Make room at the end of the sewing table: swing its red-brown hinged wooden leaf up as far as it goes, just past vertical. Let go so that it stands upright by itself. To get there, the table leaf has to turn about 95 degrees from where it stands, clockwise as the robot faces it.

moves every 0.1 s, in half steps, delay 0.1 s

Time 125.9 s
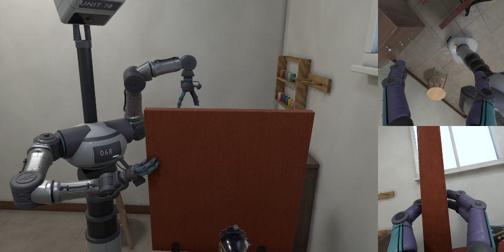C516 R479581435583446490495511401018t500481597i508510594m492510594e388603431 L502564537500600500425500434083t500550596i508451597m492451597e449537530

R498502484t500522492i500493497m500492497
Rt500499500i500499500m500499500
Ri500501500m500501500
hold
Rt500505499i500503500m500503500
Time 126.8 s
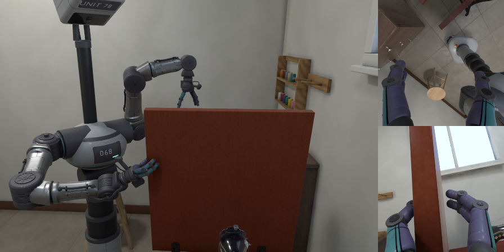C516 R479581432583445489494512401030t500471597i508512594m492512594e388603431 L502564537500600500425500434083t500550596i508451597m492451597e449537530

Rt500504499i500509502
R494502504499500502500t500503499i500507501m500507501
R486502512497500501500t500502500i500506501m500506501
R469502513496500500500t500500499i500505500m500505500
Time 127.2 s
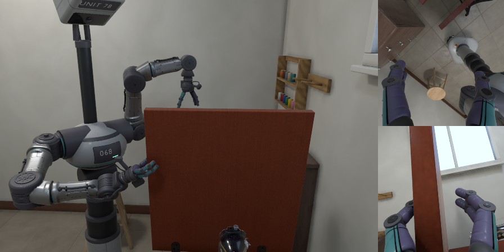C516 R479581433583446489494511401041t500470596i508523596m492523596e387603431 L502564537500600500425500434083t500550596i508451597m492451597e449537530

R444500509t500496500i500505500m500505500
R423498506t500497500i500503500m500503500
R410500507t500494501i500505500m500505500
R408500507t500497501i500502500m500502500
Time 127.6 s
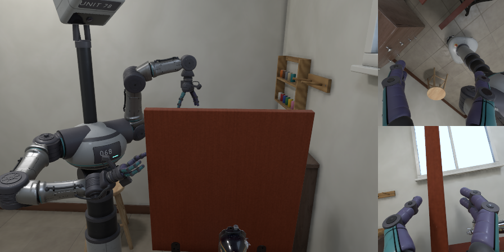C516 R467581435583446490494509401049t500469596i508530597m492530597e376602430 L502564536500600500425500434083t500550596i508451597m492451597e449537530

R415498505t500495500i500505500m500505500
R432498506t500498500i500502500m500502500
R455500505t500495500i500505500m500505500
R475500502t500495500i500505500m500505500
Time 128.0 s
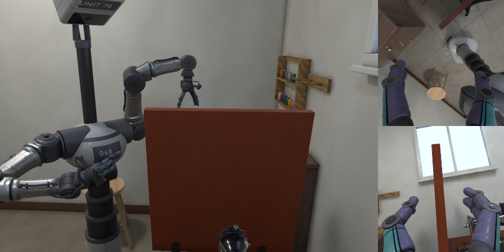C516 R449581436583446490494509401058t500465596i508534597m492534597e358600432 L502564537500600500425500434083t500550596i508451597m492451597e449537530

R491500501t500496500i500505500
R498500499
hold
hold
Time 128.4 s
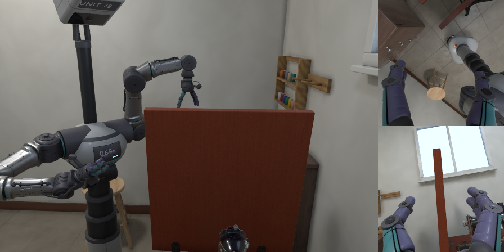C516 R445581436583446490494509401067t500460596i508539597m492538597e355600433 L502564536500600500425500434083t500550596i508451597m492451597e449537530

hold
hold
hold
hold
